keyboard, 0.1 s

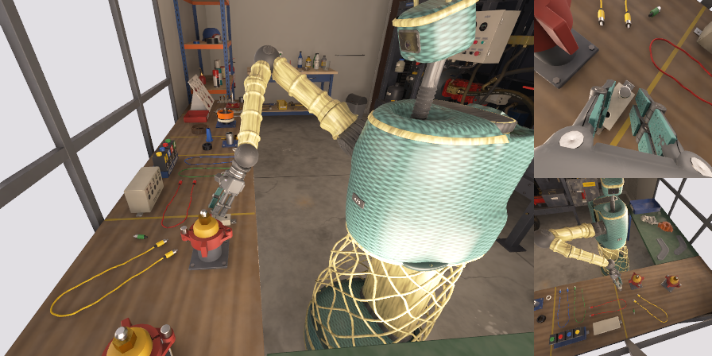R -184 587 769, -49 84 -25, -45 0 89, 37. Base. Camera 651, 0 51 86, 100 -1 0

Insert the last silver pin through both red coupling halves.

> a1 f2 s1
